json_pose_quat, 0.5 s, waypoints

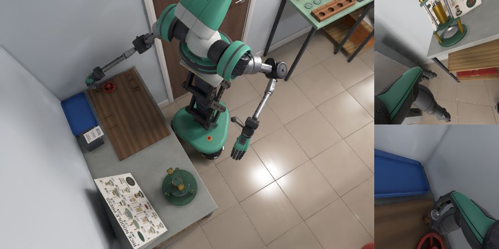R 478 -607 66, -1 -1 -100, 42 -91 1, 21, tips 16 29 124, 23 66 126, 7 64 126, -10 40 62, -20 39 56. L 226 441 121, -1 -1 -100, -98 -18 2, 96, tips 15 12 123, 21 -101 126, 4 -106 126, -13 -107 122, -28 -104 102. Base. Camera 720 576 1609, -26 -29 -92, -65 76 -5
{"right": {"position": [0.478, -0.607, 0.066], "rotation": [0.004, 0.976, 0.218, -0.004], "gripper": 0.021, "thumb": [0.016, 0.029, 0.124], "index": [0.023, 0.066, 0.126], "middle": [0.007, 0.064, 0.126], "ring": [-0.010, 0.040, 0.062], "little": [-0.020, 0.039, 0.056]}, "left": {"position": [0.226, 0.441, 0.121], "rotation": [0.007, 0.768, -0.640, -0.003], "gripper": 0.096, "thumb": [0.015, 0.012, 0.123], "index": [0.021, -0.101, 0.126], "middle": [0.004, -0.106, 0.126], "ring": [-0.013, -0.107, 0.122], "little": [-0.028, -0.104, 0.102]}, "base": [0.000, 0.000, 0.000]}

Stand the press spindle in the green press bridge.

{"right": {"position": [0.477, -0.607, 0.094], "gripper": 0.005, "thumb": [0.017, 0.046, 0.119], "index": [0.023, 0.058, 0.123], "middle": [0.006, 0.055, 0.123], "ring": [-0.010, 0.041, 0.058], "little": [-0.021, 0.040, 0.052]}, "left": {"index": [0.021, -0.105, 0.125]}}
